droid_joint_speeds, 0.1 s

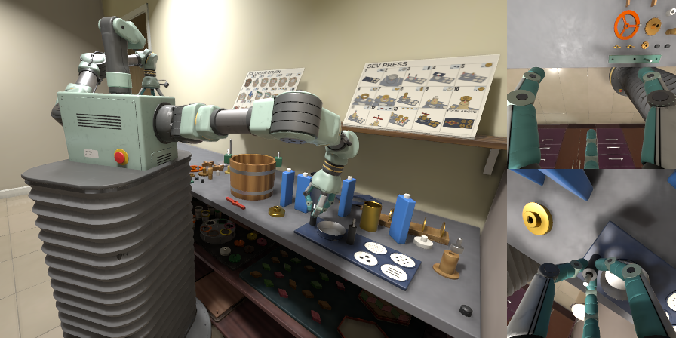R joints 73 122 -92 102 -95 86 -112, 136 -616 867, 9 22 -97, -48 -85 -23, 16, tips 0 -14 145, 12 8 146, -16 9 146. L joints 129 31 -117 61 -105 127 -110, 559 291 1162, 0 0 -100, 0 -100 0, 142, tips 0 82 147, 71 -41 147, -71 -41 147. Torso joints 309. Base. Camera -600 -573 1213, 93 22 -28, 24 -97 4

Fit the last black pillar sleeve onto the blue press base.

[0.02, 0.00, -0.02, 0.00, -0.01, 0.00, 0.00, 1.00, 0.000, 0.000, 0.000, 0.000, 0.000, 0.000, 0.000, 0.000, 0.000, 0.00, 0.01, 0.01, 0.01, 0.00, -0.01, 0.01, 0.00, 0.000, 0.000, 0.000, 0.000, 0.000, 0.000, 0.000, 0.000, 0.000, 0.003, 0.000, 0.000, 0.00]
